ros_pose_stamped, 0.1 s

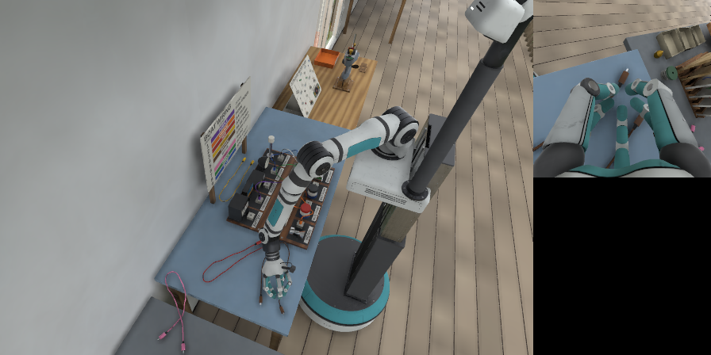R 287 533 850, -43 58 -69, 89 39 -22, 27, tips 0 -22 147, 20 -6 146, 13 17 146, -13 17 146, -20 -6 146. Base. Camera 182 1066 2196, 22 -62 -76, -93 -38 4
pose: {position: {x: 0.2867, y: 0.5329, z: 0.8500}, orientation: {x: -0.539, y: -0.746, z: -0.120, w: 0.373}}
gripper: {position: 0.0268}
thumb: {thumb_x: 0.0000, thumb_y: -0.0215, thumb_z: 0.1466}
index: {index_x: 0.0202, index_y: -0.0065, index_z: 0.1463}
middle: {middle_x: 0.0127, middle_y: 0.0172, middle_z: 0.1463}
ring: {ring_x: -0.0125, ring_y: 0.0173, ring_z: 0.1461}
little: {little_x: -0.0204, little_y: -0.0063, little_z: 0.1465}
base: {forward: 0.0000, left: 0.0000, turn_left: 0.000}

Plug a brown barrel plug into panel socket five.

pose: {position: {x: 0.2874, y: 0.5333, z: 0.8498}, orientation: {x: -0.540, y: -0.745, z: -0.119, w: 0.373}}
gripper: {position: 0.0273}
thumb: {thumb_x: 0.0000, thumb_y: -0.0215, thumb_z: 0.1464}
index: {index_x: 0.0205, index_y: -0.0066, index_z: 0.1464}
middle: {middle_x: 0.0129, middle_y: 0.0174, middle_z: 0.1464}
ring: {ring_x: -0.0126, ring_y: 0.0175, ring_z: 0.1463}
little: {little_x: -0.0207, little_y: -0.0063, little_z: 0.1466}
base: {forward: 0.0001, left: 0.0000, turn_left: 0.000}
